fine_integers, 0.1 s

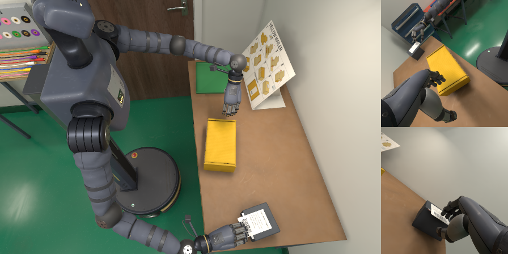R 520 -486 931, 71 14 -69, 68 13 72, 30, tips 15 24 125, 21 69 126, 4 69 125, -13 70 122, -27 72 109. L 561 55 1020, -3 20 -98, 22 96 19, 79, tips 15 0 124, 21 -94 125, 4 -94 125, -13 -95 121, -27 -95 106. Base. Camera 360 -575 1901, 2 51 -86, 99 -10 -4
52048,-48579,93136,15961,19368,8267,2963,1515,2442,12486,2105,6907,12581,415,6902,12544,-1254,6963,12200,-2706,7206,10889,56143,5532,101958,-3305,-30584,-3109,7947,1496,17,12405,2125,-9420,12517,388,-9439,12507,-1264,-9486,12144,-2731,-9523,10642,0,0,0

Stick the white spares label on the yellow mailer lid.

53721,-48186,93214,16016,19304,8220,2962,1516,2440,12503,2103,6916,12584,414,6912,12543,-1256,6957,12203,-2711,7188,10889,56167,5563,101942,-3304,-30580,-3103,7931,1513,20,12402,2120,-9436,12515,381,-9488,12509,-1258,-9410,12128,-2733,-9524,10641,0,0,-2
